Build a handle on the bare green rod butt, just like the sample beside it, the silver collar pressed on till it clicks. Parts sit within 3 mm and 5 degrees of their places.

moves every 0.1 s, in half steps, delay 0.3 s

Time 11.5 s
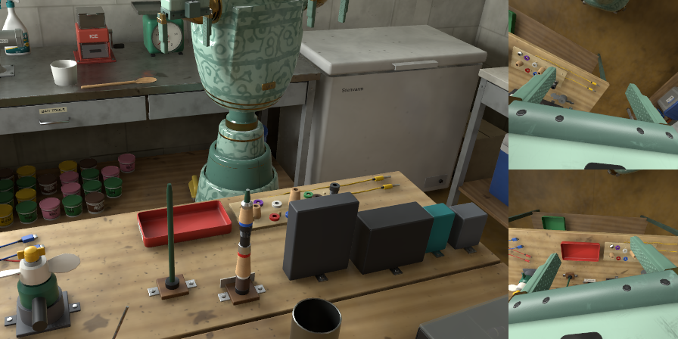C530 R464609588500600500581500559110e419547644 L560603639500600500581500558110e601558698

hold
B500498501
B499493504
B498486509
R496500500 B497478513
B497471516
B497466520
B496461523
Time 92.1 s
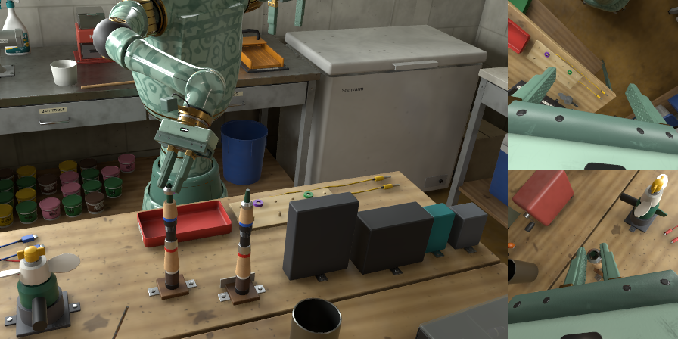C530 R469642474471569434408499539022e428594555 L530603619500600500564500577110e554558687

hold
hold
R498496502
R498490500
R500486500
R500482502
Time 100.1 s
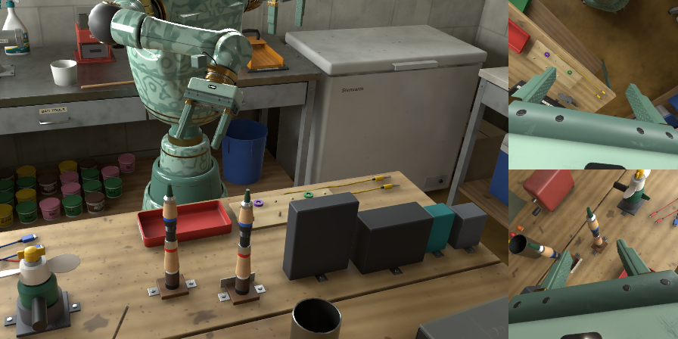C530 R480629500471570434408499539071e426585557 L530603619500600500564500577110e554558687

hold
hold
hold
hold
hold
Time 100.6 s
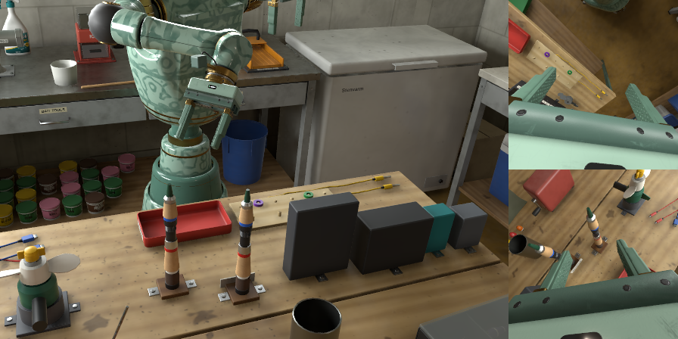C530 R480629500471570434408499539071e426585557 L530603619500600500564500577110e554558687

done
